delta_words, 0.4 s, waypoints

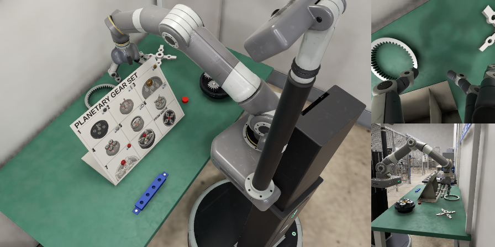R -252 1109 1048, 1 100 0, 88 -1 48, 70, tips 0 -48 176, 30 123 158, 0 45 178, -30 119 162. Base. Camera 1199, 0 82 58, 100 1 0

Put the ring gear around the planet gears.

R left 84 down 6 near 50 cw 7 open 1t500500500i500501500m500500500r500502497
